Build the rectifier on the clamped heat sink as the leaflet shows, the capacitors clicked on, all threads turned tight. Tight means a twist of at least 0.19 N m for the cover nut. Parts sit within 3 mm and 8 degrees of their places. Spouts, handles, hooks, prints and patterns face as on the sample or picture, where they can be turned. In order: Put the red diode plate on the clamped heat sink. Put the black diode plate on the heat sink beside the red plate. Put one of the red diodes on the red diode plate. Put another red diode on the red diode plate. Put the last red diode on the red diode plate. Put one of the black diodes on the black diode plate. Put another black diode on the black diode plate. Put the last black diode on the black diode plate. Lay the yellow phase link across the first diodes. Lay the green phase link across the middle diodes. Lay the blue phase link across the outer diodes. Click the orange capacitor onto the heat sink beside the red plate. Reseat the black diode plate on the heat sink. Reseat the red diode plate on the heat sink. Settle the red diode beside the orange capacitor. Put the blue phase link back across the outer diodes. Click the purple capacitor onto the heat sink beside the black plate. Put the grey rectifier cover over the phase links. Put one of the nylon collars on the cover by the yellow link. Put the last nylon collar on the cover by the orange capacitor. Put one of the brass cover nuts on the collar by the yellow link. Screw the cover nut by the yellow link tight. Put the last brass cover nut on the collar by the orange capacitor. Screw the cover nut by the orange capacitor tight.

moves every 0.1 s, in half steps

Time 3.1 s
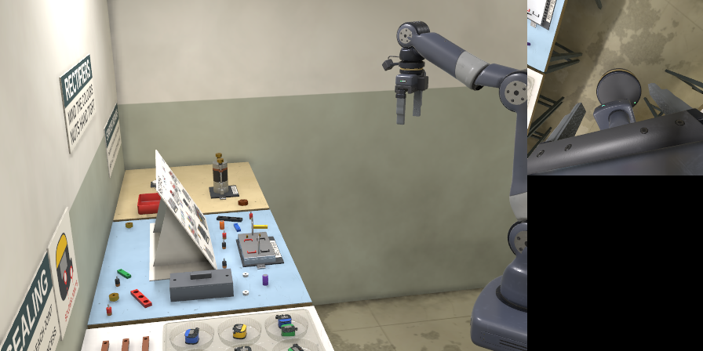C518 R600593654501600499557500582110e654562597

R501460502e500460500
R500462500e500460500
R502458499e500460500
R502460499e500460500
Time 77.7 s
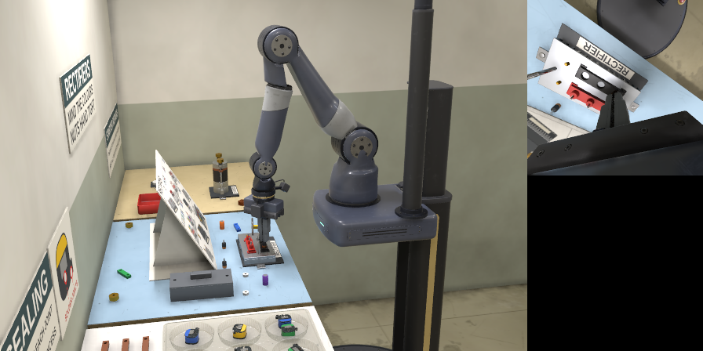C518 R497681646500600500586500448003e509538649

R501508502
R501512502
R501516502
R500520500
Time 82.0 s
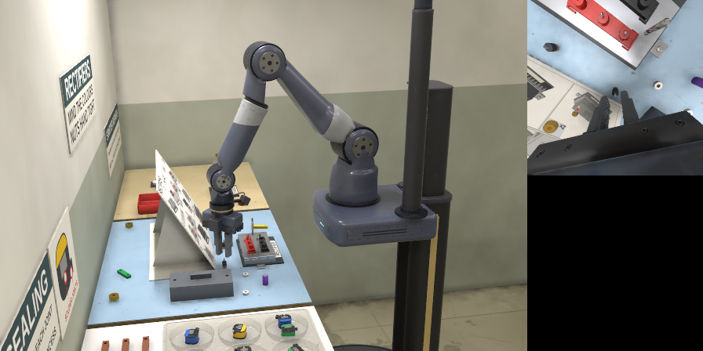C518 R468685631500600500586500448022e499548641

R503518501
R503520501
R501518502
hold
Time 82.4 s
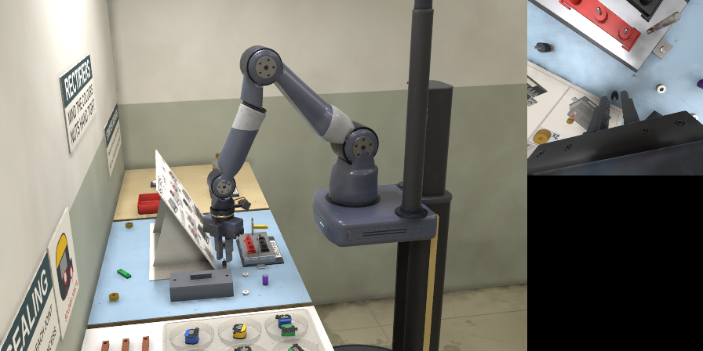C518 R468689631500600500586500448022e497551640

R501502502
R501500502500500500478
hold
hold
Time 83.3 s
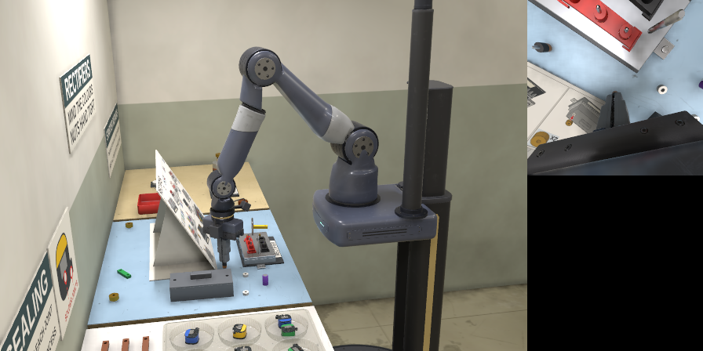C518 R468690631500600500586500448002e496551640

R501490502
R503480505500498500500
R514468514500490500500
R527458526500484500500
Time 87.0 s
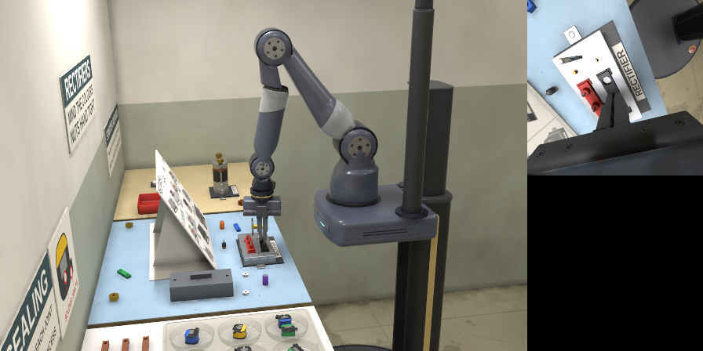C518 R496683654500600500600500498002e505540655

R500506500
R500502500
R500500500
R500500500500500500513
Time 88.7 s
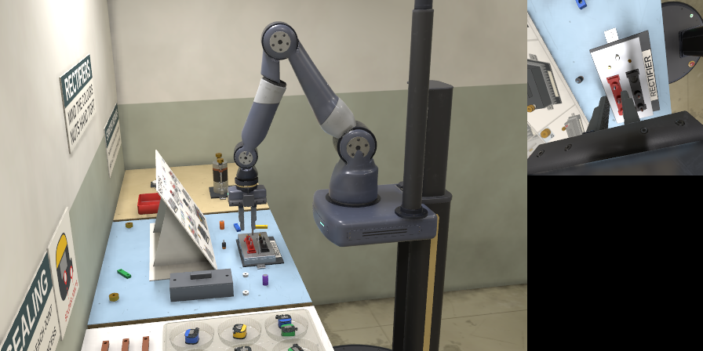C518 R482676658500600500598500519022e510536659

R427510524500466500500
R433522522501468502500
R443528519501470502500
R453530516500472500500
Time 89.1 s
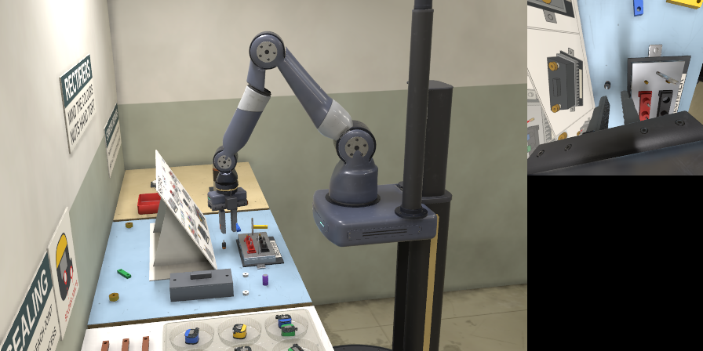C518 R468681662500600500591500542022e502543662

R472526512500482500500
R487520506501492502500
R497510502501496502500
hold
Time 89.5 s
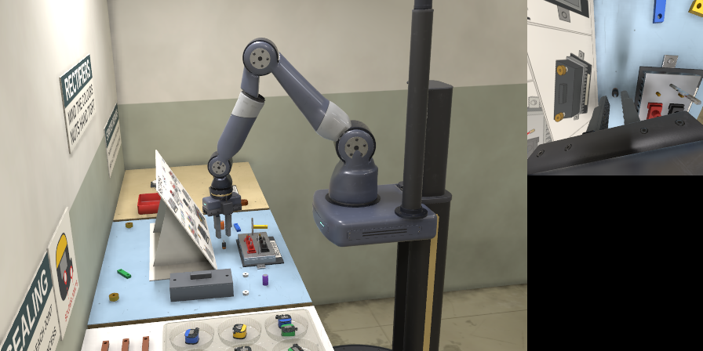C518 R465685663500600500587500549022e497547663

hold
hold
hold
R502508499
R502518496
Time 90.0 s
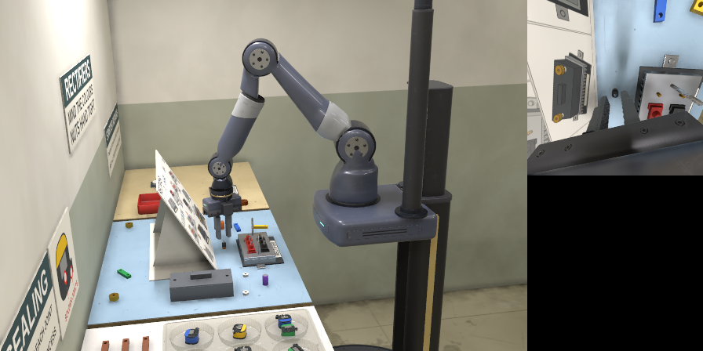C518 R465686663500600500587500548022e497548663

R501522497
R500518500
R501510502
hold
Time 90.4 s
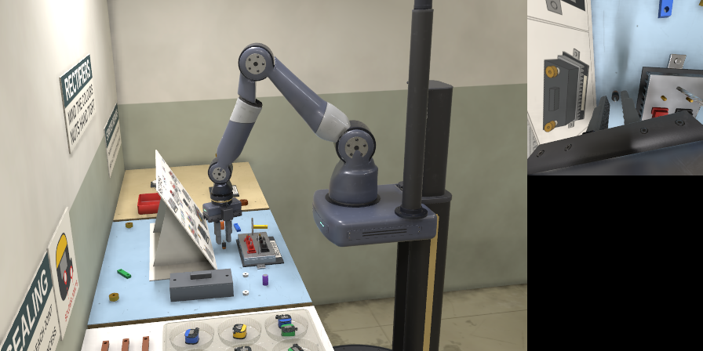C518 R465690663500600500587500548022e494551663

hold
R503498501500500500478
hold
hold
hold
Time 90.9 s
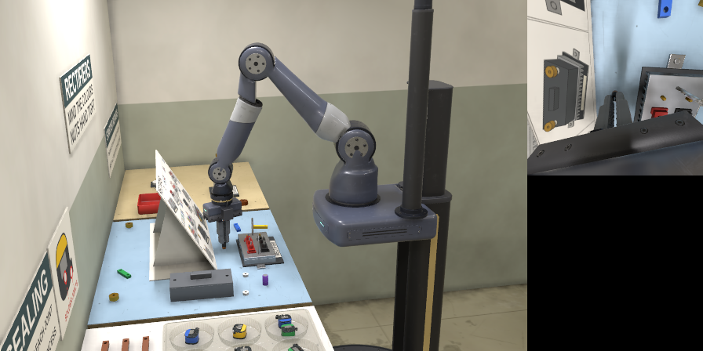C518 R465689663500600500587500548007e494551663

R500500500
hold
hold
hold
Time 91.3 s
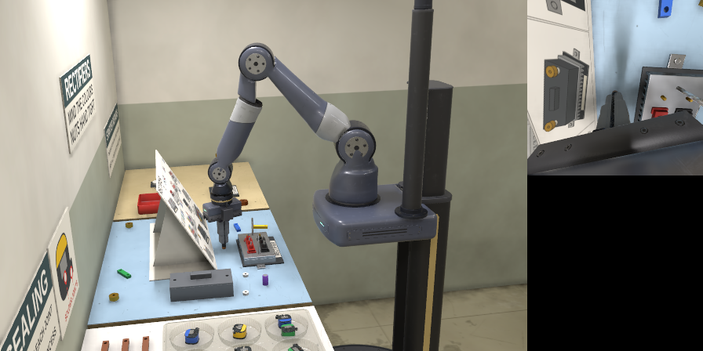C518 R465689663500600500587500548003e494551662

R503490501
R508476502498496501500
R526460507500486500500
R544450512500476500500
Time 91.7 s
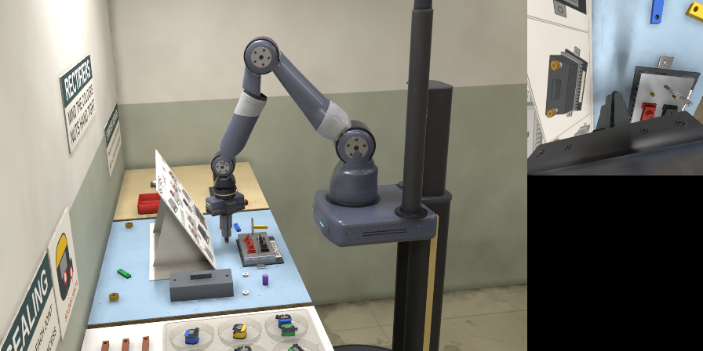C518 R469683664500600500584500555003e498546663

R559446514500470500500
R568448513500466500500
R575460505500466500500
R579478493502466499500
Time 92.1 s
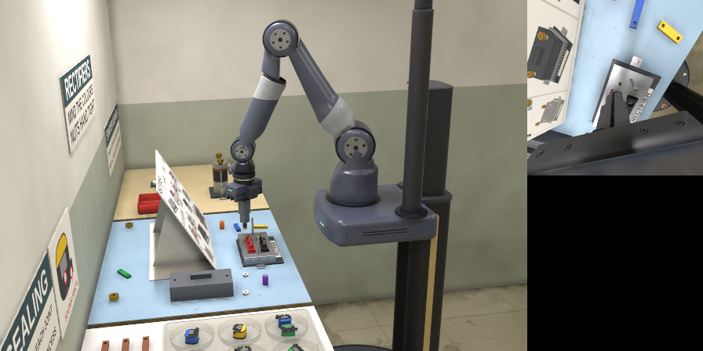C518 R484673665499600500567500574003e511535664

R570504483502468499500
R556522475499472498500
R534528482499480498500
R515524490500490500500
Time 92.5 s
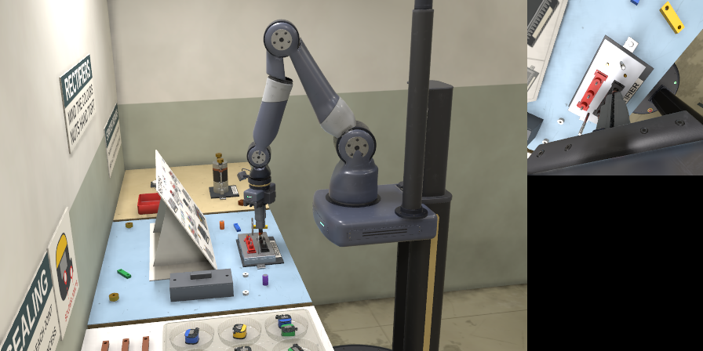C518 R494677661500600500553500585003e511535661

hold
hold
R501500502
hold
hold
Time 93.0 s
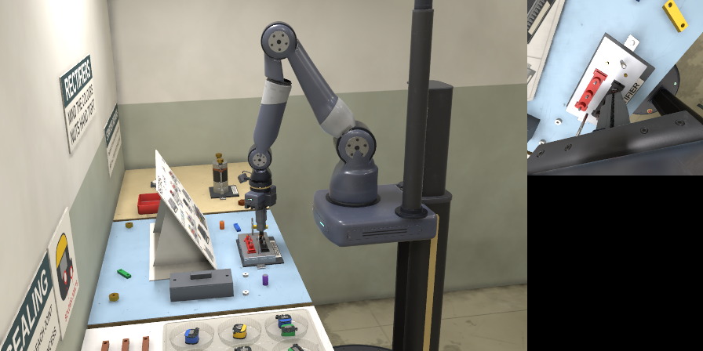C518 R495679661500600500552500586003e509536661

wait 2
R500502500
R500506500
R498508501
R498510504
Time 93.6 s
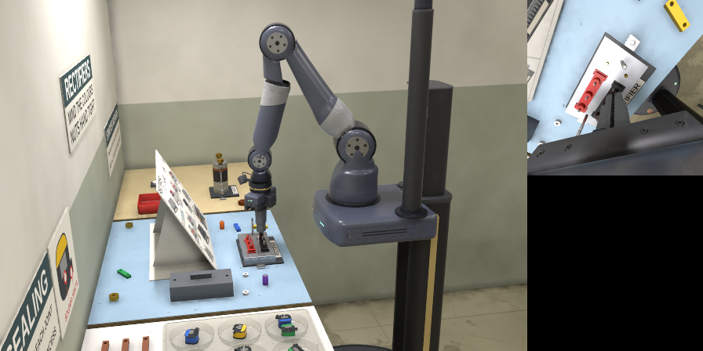C518 R495680661500600500552500586003e508537661

R499512503
R501514502
R502518499
R502522499
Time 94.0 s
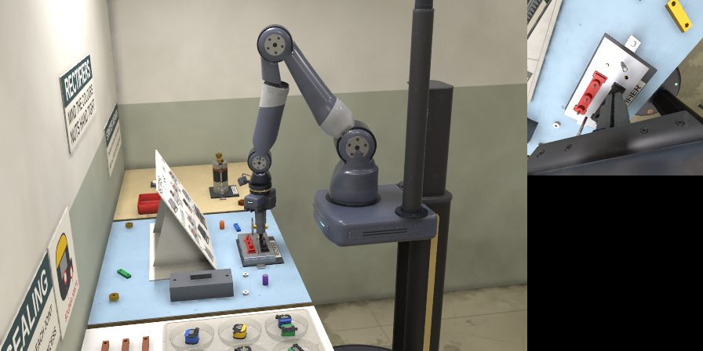C518 R494681661500600500552500586003e507539661

R500526500
R500528500
R500530500
R500534500
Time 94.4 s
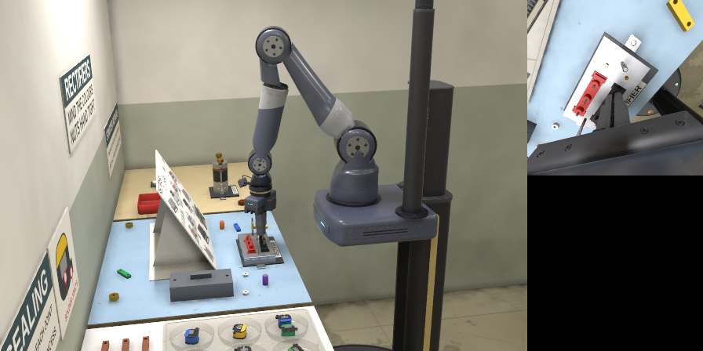C518 R495682661500600500552500586003e505540661

hold
hold
R500520500
R500512500
R500506500
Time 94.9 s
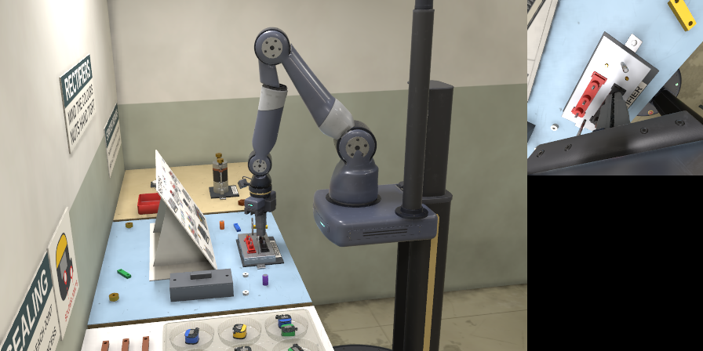C518 R495683661500600500552500586003e505540661

R500500500
hold
R500500500500500500512
hold
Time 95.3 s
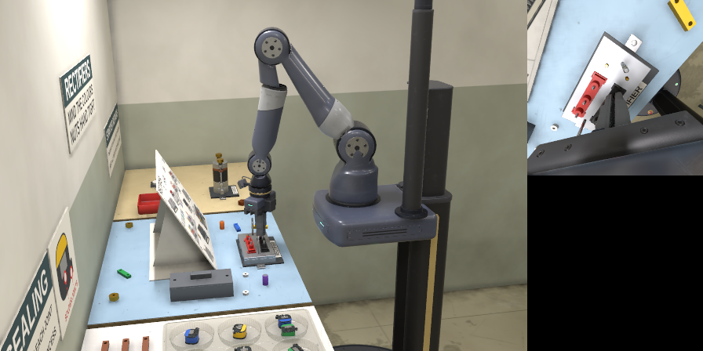C518 R494683661500600500552500586004e505540661

hold
hold
hold
hold
R501490502
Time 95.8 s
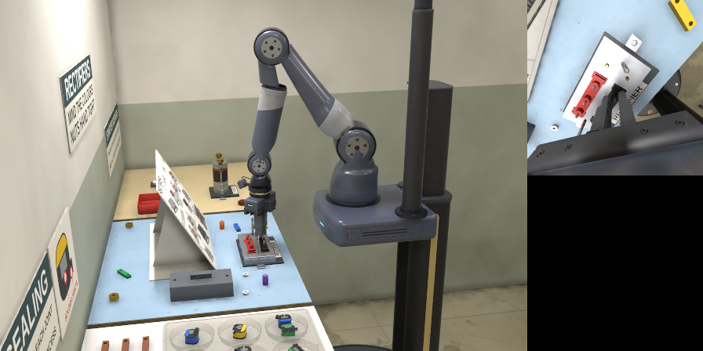C518 R494683661500600500552500586015e505540661

R502480503500500500517
R505476511500496500500
R507476524500492500500
R510484548500484500500
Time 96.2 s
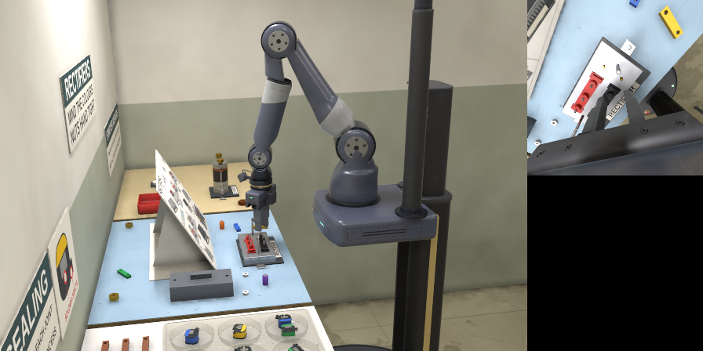C518 R495678665500600500548500588032e510536663

R511494572500476500500
R511508586500472500500
R508518593500470500500
R505524595502468499500
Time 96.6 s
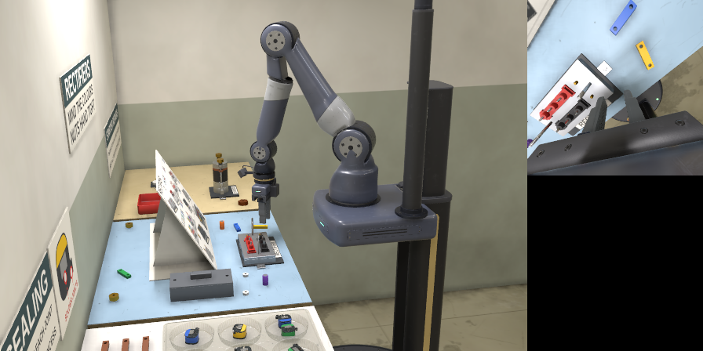C518 R497680684500600499528501596032e511537677

R501524595503470501500
R499520582503472501500
R499516568502476499500
R498516544502484499500
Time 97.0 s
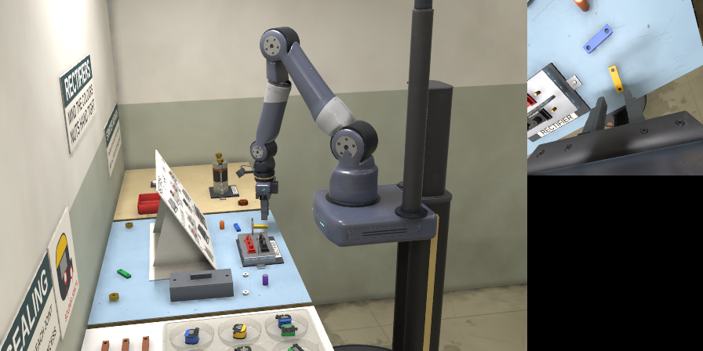C518 R497685700500600500509500600032e511542691

R499516520
R499510506501498502500
hold
hold
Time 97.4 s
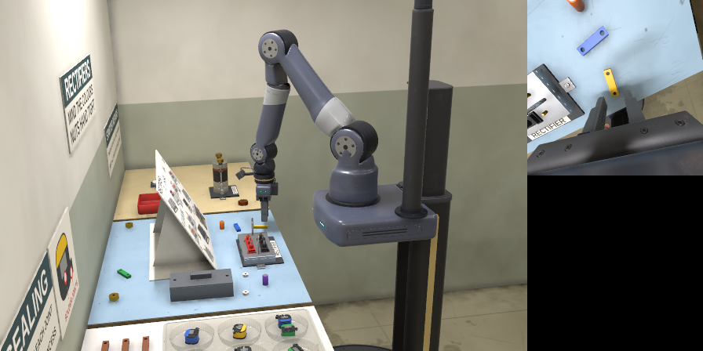C518 R497687701500600500507500600032e510544694

hold
hold
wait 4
R499510498
R497520495
